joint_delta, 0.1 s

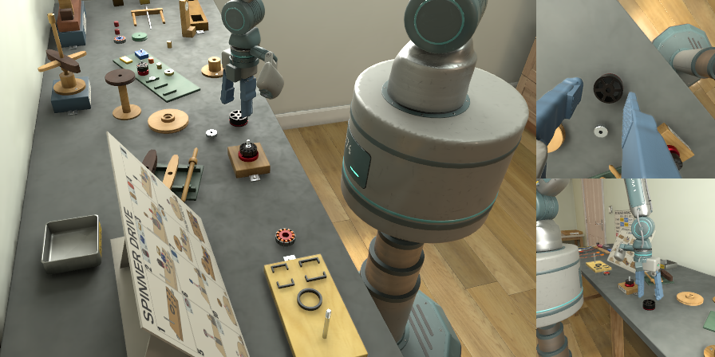R joints 37 43 125 0 12 -71, 364 -257 50, -1 0 -100, -56 83 1, 60. Torso joints 260. Base. Camera 501 797 704, -14 -76 -64, -99 17 2

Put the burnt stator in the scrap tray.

R463437538503527584493 B500500500
